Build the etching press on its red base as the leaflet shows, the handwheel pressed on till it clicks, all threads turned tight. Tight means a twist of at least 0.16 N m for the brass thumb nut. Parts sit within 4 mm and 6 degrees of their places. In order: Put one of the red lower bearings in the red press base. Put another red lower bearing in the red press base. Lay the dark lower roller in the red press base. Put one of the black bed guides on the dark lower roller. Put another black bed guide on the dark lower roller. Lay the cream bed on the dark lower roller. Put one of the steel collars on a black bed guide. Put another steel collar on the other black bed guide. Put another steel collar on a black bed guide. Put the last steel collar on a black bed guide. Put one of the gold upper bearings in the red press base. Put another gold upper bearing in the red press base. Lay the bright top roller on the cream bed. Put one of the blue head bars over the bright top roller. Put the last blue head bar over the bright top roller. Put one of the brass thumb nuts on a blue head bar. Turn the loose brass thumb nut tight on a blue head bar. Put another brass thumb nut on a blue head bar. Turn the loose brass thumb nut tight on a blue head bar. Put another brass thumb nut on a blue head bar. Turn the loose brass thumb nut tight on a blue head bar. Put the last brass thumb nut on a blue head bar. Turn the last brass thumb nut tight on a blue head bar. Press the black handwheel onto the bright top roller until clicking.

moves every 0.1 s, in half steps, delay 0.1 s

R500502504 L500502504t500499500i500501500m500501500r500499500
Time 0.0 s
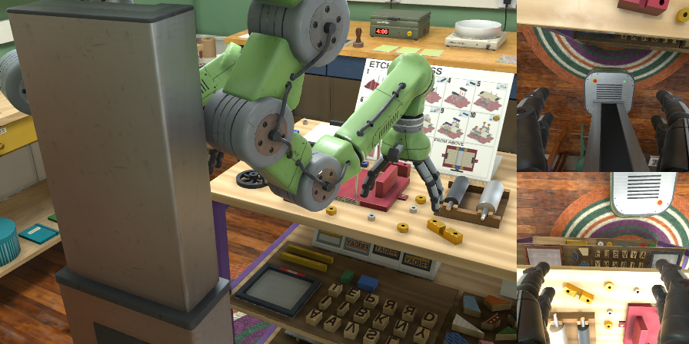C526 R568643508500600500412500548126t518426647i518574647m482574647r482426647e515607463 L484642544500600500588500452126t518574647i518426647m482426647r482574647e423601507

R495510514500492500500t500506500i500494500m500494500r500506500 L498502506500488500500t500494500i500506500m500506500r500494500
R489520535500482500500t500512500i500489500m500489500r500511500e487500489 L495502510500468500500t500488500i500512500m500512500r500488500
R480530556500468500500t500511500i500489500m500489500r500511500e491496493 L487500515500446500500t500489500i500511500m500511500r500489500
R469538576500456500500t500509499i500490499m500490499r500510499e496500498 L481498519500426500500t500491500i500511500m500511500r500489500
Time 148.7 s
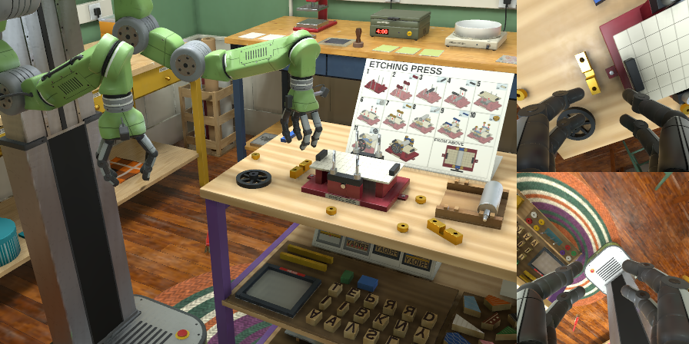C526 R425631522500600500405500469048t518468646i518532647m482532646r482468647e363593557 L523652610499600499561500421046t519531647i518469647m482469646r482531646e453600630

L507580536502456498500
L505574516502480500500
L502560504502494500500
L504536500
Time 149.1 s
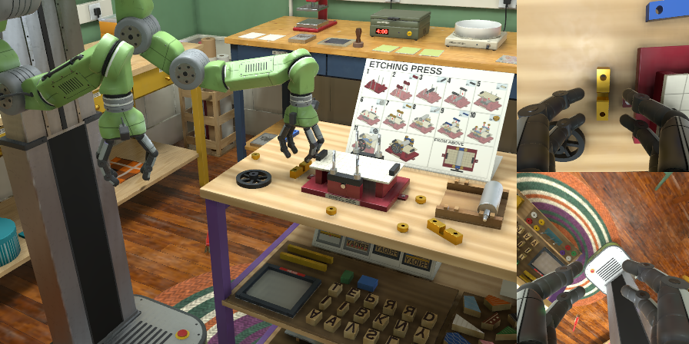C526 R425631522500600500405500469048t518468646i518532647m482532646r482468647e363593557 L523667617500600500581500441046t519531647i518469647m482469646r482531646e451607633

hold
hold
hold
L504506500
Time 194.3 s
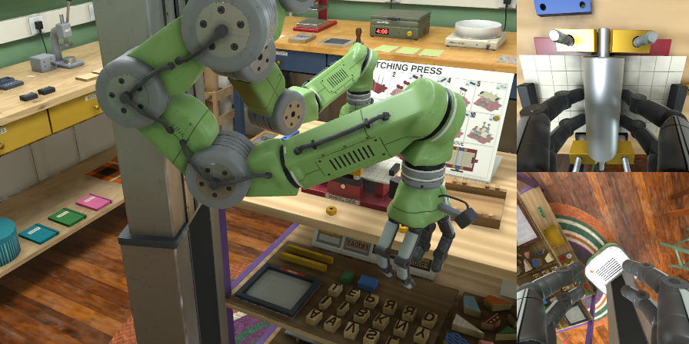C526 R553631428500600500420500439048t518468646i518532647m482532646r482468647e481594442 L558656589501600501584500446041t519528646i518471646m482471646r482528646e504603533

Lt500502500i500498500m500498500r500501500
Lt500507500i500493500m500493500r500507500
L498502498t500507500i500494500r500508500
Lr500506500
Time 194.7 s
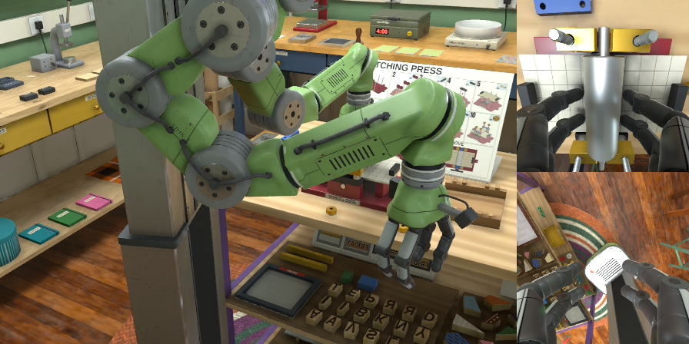C526 R553631428500600500420500439048t518468646i518532647m482532646r482468647e481594442 L558656589501600501584500446050t519533646i518467646m482467646r482532646e504603533

Lr500502500
hold
L500498500
L498486502500498500500
L498466504500494500500
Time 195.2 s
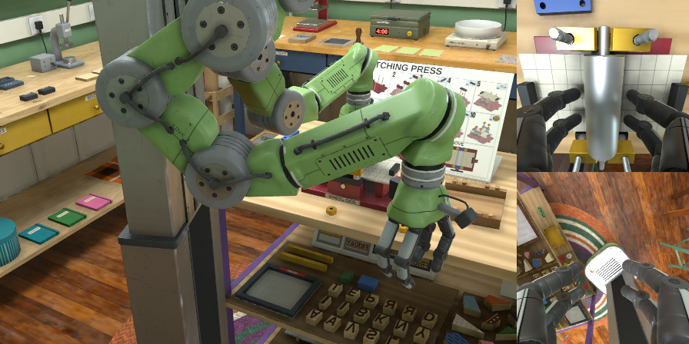C526 R553631428500600500420500439048t518468646i518532647m482532646r482468647e481594442 L558656589501600501584500446056t519536646i518464646m482464646r482536646e504603533

L497448518500478500500
L495432544500452500500
L493428565498430500500
L491430575498418500500
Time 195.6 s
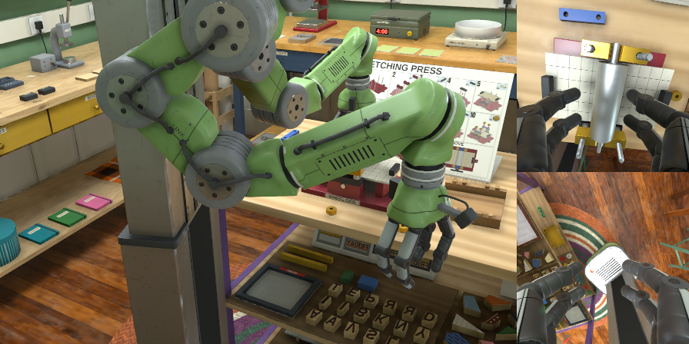C526 R553631428500600500420500439048t518468646i518532647m482532646r482468647e481594442 L557645593501600501593500463056t519536646i518464646m482464646r482536646e507600536

L492450581500412500500
L492488581500410502500e532490560
L492530577498414500500
L491566569500424500500
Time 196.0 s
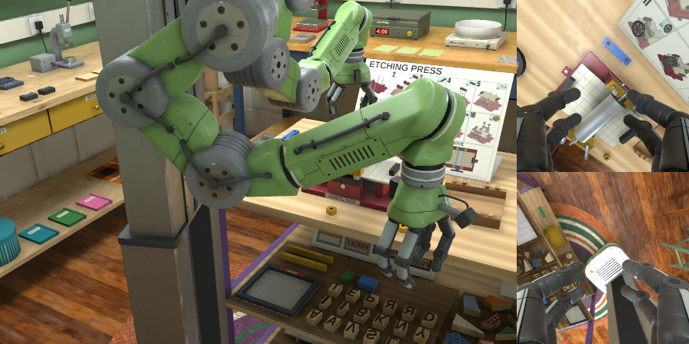C526 R553631428500600500420500439048t518468646i518532647m482532646r482468647e481594442 L556635610500600500596500527056t519536646i518464646m482464646r482536646e516596548

L493590563502432500500
L494602557502436500500
L494602551502442500500
L495596542502452500500
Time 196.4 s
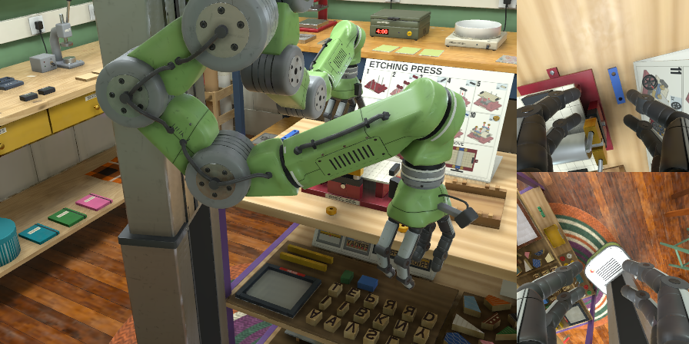C526 R553631429500600500420500439048t518468646i518532647m482532646r482468647e481594442 L555652625500600499569501573056t519536646i518464646m482464646r482536646e520605558

L496584528504466498500
L497566512504484498500
L498542500
L500520496
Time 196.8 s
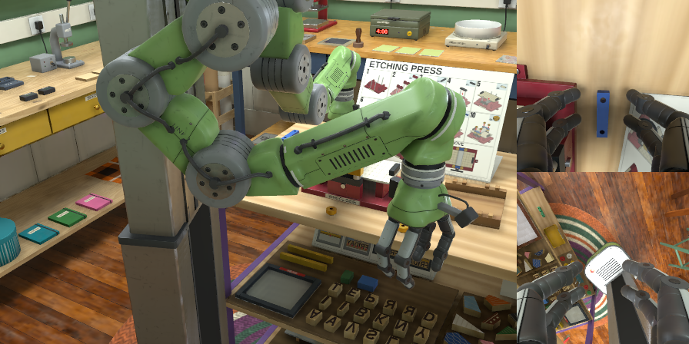C526 R553631429500600500420500439048t518468646i518532647m482532646r482468647e481594442 L554669632500600499547501588056t519536646i518464646m482464646r482536646e521611563

hold
hold
hold
hold
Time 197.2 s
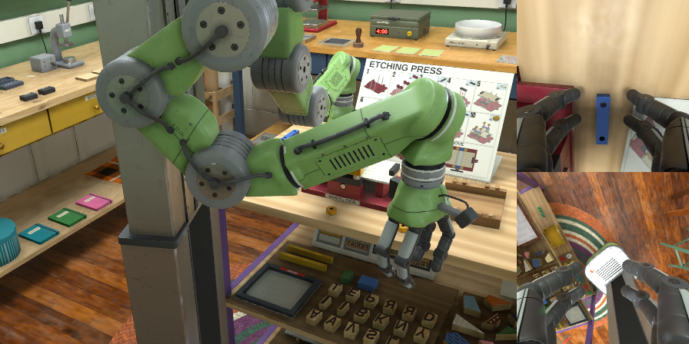C526 R553631429500600500420500439048t518468646i518532647m482532646r482468647e481594442 L554672631500600500547500588056t519536646i518464646m482464646r482536646e520611562

hold
L500502500
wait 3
L500516498t500495500i500505500m500505500r500495500
L500528498t500490500i500510500m500510500r500490500
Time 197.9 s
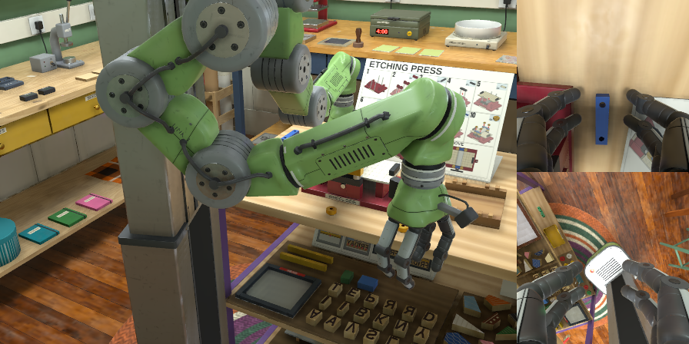C526 R553631429500600500420500439048t518468646i518532647m482532646r482468647e481594442 L554672632500600500547500588056t519536646i518464646m482464646r482536646e521611562

L500524498t500489500i500512500m500512500r500488500
L498514498500500500500t500489500i500512500m500512500r500488500
Lt500489500i500512500m500512500r500488500
Lt500489500i500511500m500511500r500489500
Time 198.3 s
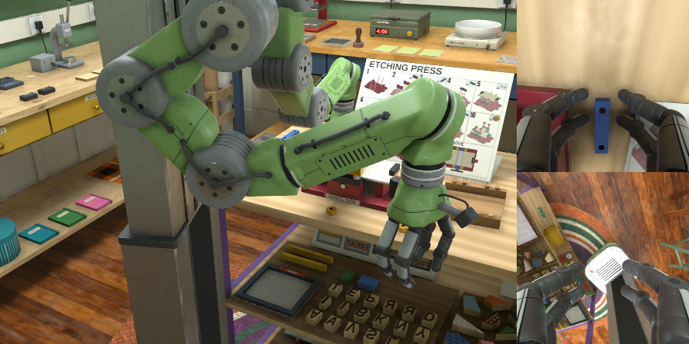C526 R553631429500600500420500439048t518468646i518532647m482532646r482468647e481594442 L554676631500600500548500588032t519524646i518476646m482476646r482524646e521612562

Lt500493498i500512496m500512496r500488496
Lt500481491i500528486m500528486r500472486
Lt500473485i500538475m500541474r500459474
Lt500478487i500530479m500541473r500459473
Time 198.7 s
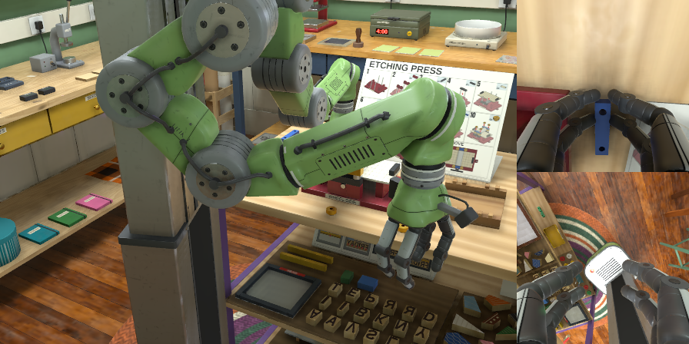C526 R553631429500600500420500439048t518468646i518532647m482532646r482468647e481594442 L554676631500600500547500588008t519513645i518489644m482484646r482516646e521612562

Lt500486492i500519488m500534480r500466480
Lt500493496i500511495m500526488r500474488
Lt500499499i500501499m500517493r500483493
Lt500506502i500492503m500507498r500493498
Lt500509502i500488504m500503499r500497499
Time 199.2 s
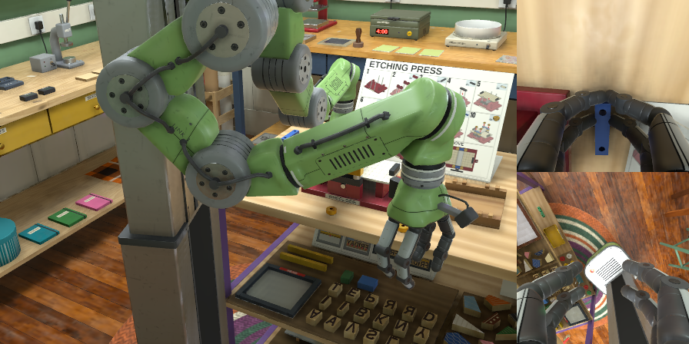C526 R553631429500600500420500439048t518468646i518532647m482532646r482468647e481594442 L554676631500600500547500588000t519508643i518497641m482485646r482515646e521612562

Lt500507502i500490504m500503499
Lt500492496i500510495m500520491r500480491
Lt500477489i500530482m500536479r500464479
Lt500472483i500537473m500544469r500456469
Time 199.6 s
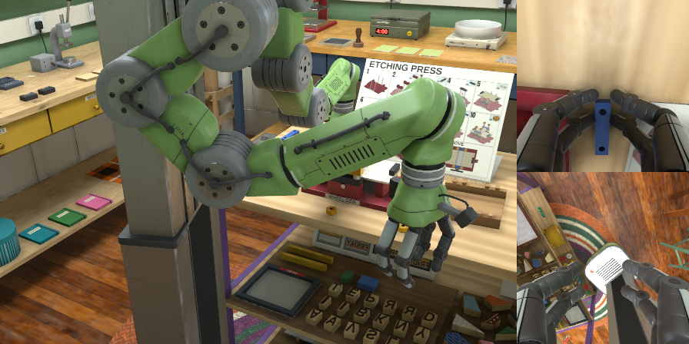C526 R553631429500600500420500439048t518468646i518532647m482532646r482468647e481594442 L554676631500600500547500588013t519516645i518487644m482484646r482516646e521612562

L500500498t500482489i500525483m500540474r500460474
L500496500t500489493i500516490m500533481r500467481
L500486500t500496497i500508496m500525488r500475488
L498468498t500502501i500499501m500516494r500484494
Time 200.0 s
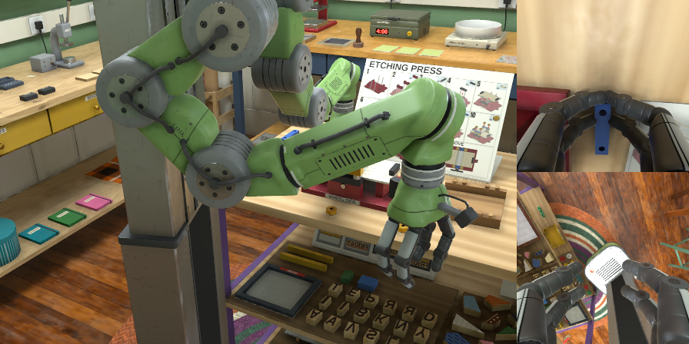C526 R553631429500600500420500439048t518468646i518532647m482532646r482468647e481594442 L554676631500600500547500588000t519507641i518497640m482485645r482515645e521612562

L498446496t500508503i500489505m500506498r500494498
L497424488t500510503i500486505m500503499r500497499
L497406480t500501500i500499500m500513495r500487495
L494396472t500483492i500522487m500531483r500469483
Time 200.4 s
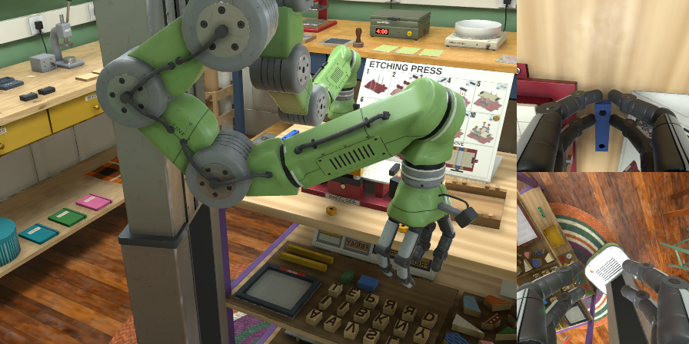C526 R553631429500600500420500439048t518468646i518532647m482532646r482468647e481594442 L554665631500600500547499588010t519515644i518489644m482484646r482516646e520610561

L493394460498502502500t500470483i500538473m500544469r500456469
L488408439t500477486i500530478m500544469r500456469
L480428419498502500500t500486492i500519488m500537478r500463478
L475460402498504500500t500492496i500511495m500529485r500471485
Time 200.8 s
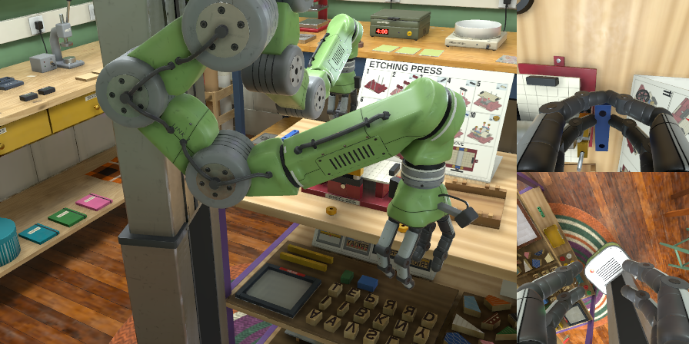C526 R553631429500600500420500439048t518468646i518532647m482532646r482468647e481594442 L552643622500600501548499588000t519507641i518498639m482486645r482515645e518603556

L472486390t500499499i500502500m500520491r500480491
L470500386496504502500t500506501i500493503m500511496r500489496
Re500498500 L470502386496504502500t500511504i500486506m500503500r500497500e443474404
L472504392496504500500m500503499r500497499e439474410
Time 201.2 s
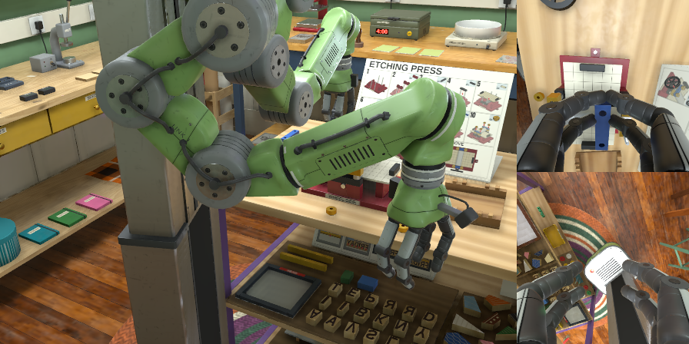C526 R553631428500600500420500439048t518468646i518532647m482532646r482468647e481594442 L546637599500600501550499586000t519510642i518496640m482485646r482515646e508601537

L475508406498504500500t500491497i500510495m500523490r500477490
L481522435t500475486i500533479m500539476r500461476
L489528463t500471482i500538472m500544468r500456468
L495522484t500480487i500526480m500544469r500456469
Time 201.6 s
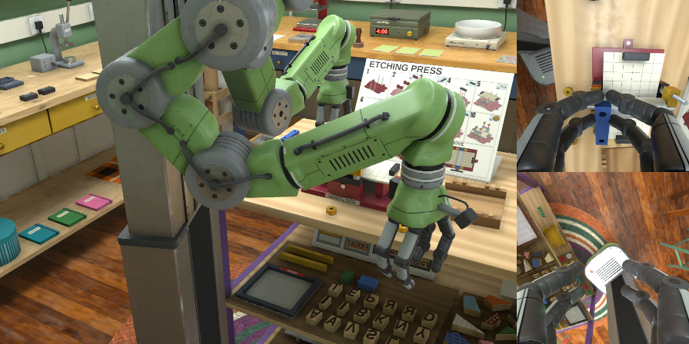C526 R553631428500600500420500439048t518468646i518532647m482532646r482468647e481594442 L541638580500600501552499585000t519508641i518497639m482485646r482515646e496599521

Lt500487492i500518488m500537477r500463477
Lt500494497i500510495m500529485r500471485
Lt500500499i500501500m500520491r500480491
Lt500506502i500492504m500511496r500489496
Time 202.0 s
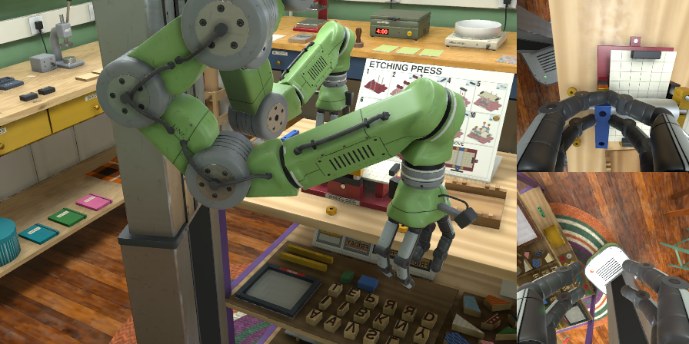C526 R553631428500600500420500439048t518468646i518532647m482532646r482468647e481594442 L541640578500600500552500585000t519508641i518498639m482485646r482515645e495600520

Lt500511504i500485506m500503499r500498499
Lr500497499
L500504500t500492497i500511495m500522490r500478490
Lt500475487i500533479m500538476r500461476
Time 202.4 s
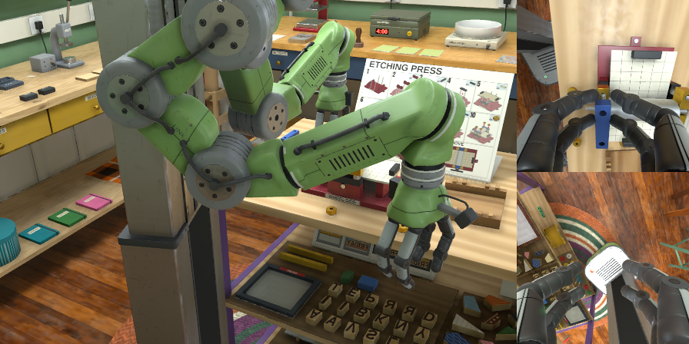C526 R553631428500600500420500439048t518468646i518532647m482532646r482468647e481594442 L540640578500600500552500585016t519518644i518486644m482484646r482516646e495600520

Lt500471483i500538473m500544469r500456469
Lt500481488i500526481
Lt500487493i500517489m500537478r500463478
Lt500494496i500509495m500529485r500471485
Lt499500500i500501500m500520491r500480491
